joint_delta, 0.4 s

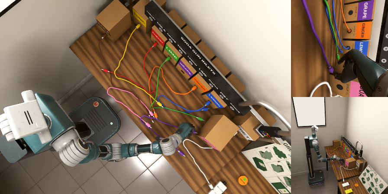R joints 9 19 32 98 33 -63 -82, 548 -482 48, 43 -58 -69, 81 59 1, 17, tips 15 25 124, 16 70 126, 6 44 74, -10 41 66, -22 39 60. Torso joints 730. Base. Camera 390 -239 1338, 6 6 -100, 77 -63 1

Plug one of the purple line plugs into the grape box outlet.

R499498494433503578464499t500500500i500500500m500500499r500500500l500500500 B500500500
